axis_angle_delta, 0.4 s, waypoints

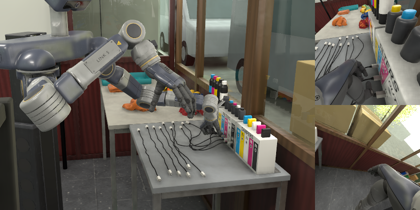R 521 -211 395, 0 0 -100, 100 0 0, 96, tips 15 -12 123, 21 106 124, 4 106 125, -13 107 122, -28 104 102. L 539 548 48, 42 18 -89, 67 -72 17, 7, tips 18 -31 106, 18 -63 108, 7 -43 74, -10 -40 66, -22 -39 60. Base. Camera 796 -1157 692, -31 91 -28, 95 32 0

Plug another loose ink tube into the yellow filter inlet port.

right position: 0.0 0.0 0.0
left position: -2.1 -7.1 2.5; rotation: 0.12 0.01 -0.99 20.8; gripper: 0.7; thumb: 0.0 0.1 0.0; index: 0.0 0.0 0.1; middle: 0.0 0.0 0.0; ring: 0.0 0.0 0.0; little: 0.0 0.0 -0.1
base: 0.0 0.0 0.0
